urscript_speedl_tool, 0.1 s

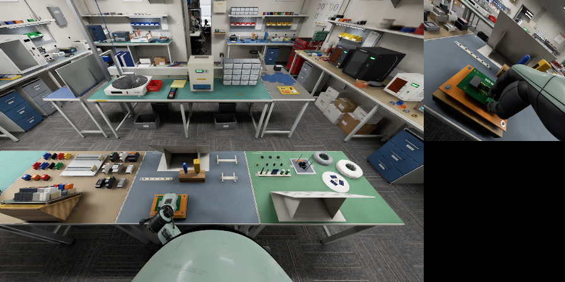R -247 881 320, -3 100 7, -4 -7 100, 8, tips 19 40 148, 30 67 150, 8 67 150, -13 52 67. Base. Head 0 45. Camera 983, 0 71 71, 100 0 0

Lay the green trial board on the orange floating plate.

speedl(in_tool([-0.001, -0.005, 0.016, -0.04, -0.05, 0.04]), a=5)
rq_move(255)
set_thumb([0.000, 0.000, 0.000])
set_index([0.000, 0.000, 0.000])
set_middle([0.000, 0.000, 0.000])
set_ring([0.000, 0.000, 0.000])
set_base([0.000, 0.000, 0.00])
set_head([0.00, 0.00])
